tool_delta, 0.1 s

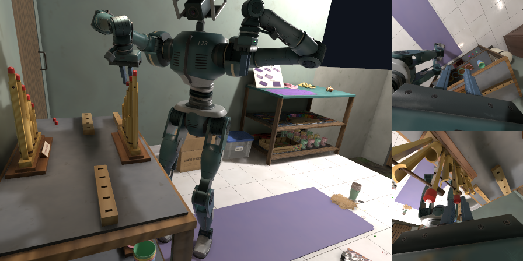R -252 165 992, 3 94 35, -100 0 10, 15. L 179 91 926, 0 100 1, -40 0 -92, 31. Base. Camera 456, 3 33 94, 100 -8 0

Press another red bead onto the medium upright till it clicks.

R499500501500500500485 L500500500 B500500500
